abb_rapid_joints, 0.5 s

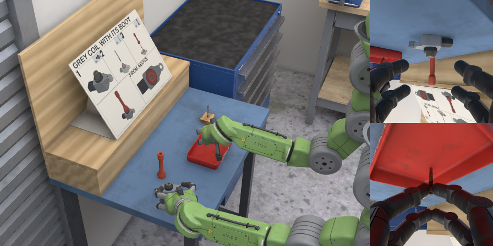R joints 4 -6 20 84 114 90 125, 528 -389 76, 31 -65 -70, 90 43 0, 0, tips 18 -8 147, 18 8 146, -18 6 145, -18 -5 145. L joints -12 -10 52 41 74 -61 -148, 580 -82 94, 40 -77 -50, 89 46 0, 55, tips 19 35 147, 18 -36 146, -18 -35 146, -18 35 146. Torso joints 835. Camera 315 924 1241, 17 -75 -64, -98 -22 0
T_ROB_R: MoveAbsJ [4.4,-5.5,20.1,84.4,113.6,90.0,125.3], vmax, fine, tool0;
T_ROB_R: g_MoveTo 0.1;
T_ROB_R: Set_thumb [18.4,-8.1,146.7];
T_ROB_R: Set_index [18.4,8.0,146.2];
T_ROB_R: Set_middle [-18.4,5.5,145.2];
T_ROB_R: Set_ring [-18.4,-5.3,145.2];
T_ROB_L: MoveAbsJ [-12.3,-10.3,52.0,41.4,73.6,-61.4,-147.8], vmax, fine, tool0;
T_ROB_L: g_MoveTo 54.8;
T_ROB_L: Set_thumb [18.8,35.2,146.6];
T_ROB_L: Set_index [18.4,-35.6,146.2];
T_ROB_L: Set_middle [-18.4,-35.3,146.3];
T_ROB_L: Set_ring [-18.4,35.2,146.3];
Set_torso [834.9];

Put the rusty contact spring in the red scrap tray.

T_ROB_R: MoveAbsJ [3.6,-5.3,18.7,82.5,117.5,91.0,126.4], vmax, fine, tool0;
T_ROB_R: g_MoveTo 4.7;
T_ROB_R: Set_thumb [18.3,-11.2,146.2];
T_ROB_R: Set_index [18.4,11.1,146.0];
T_ROB_R: Set_middle [-18.4,6.9,145.4];
T_ROB_R: Set_ring [-18.4,-8.2,144.9];
T_ROB_L: g_MoveTo 55.2;
T_ROB_L: Set_thumb [18.0,35.5,146.7];
T_ROB_L: Set_index [18.4,-36.2,146.4];
T_ROB_L: Set_middle [-18.4,-36.2,146.4];
T_ROB_L: Set_ring [-18.4,36.1,146.4];
